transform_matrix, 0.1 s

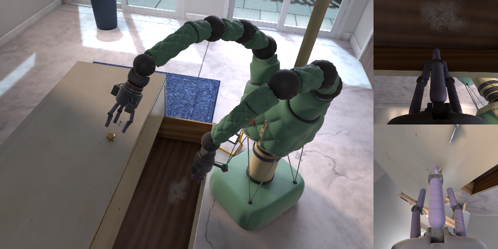R 844 -107 944, 55 5 -83, -83 -8 -56, 60. L 570 66 628, 10 -10 -99, -26 -96 7, 27. Camera 1100 679 1692, -43 -59 -68, -83 56 5
right matrix: 0.095 -0.827 0.554 0.844 -0.996 -0.078 0.054 -0.107 -0.002 -0.556 -0.831 0.944; gripper: 0.060
left matrix: 0.960 -0.262 0.100 0.570 -0.253 -0.962 -0.099 0.066 0.122 0.070 -0.990 0.628; gripper: 0.027

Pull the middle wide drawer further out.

right matrix: 0.094 -0.827 0.554 0.843 -0.996 -0.077 0.054 -0.106 -0.002 -0.557 -0.831 0.944
left matrix: 0.960 -0.263 0.097 0.577 -0.254 -0.962 -0.097 0.066 0.119 0.069 -0.990 0.674; gripper: 0.030
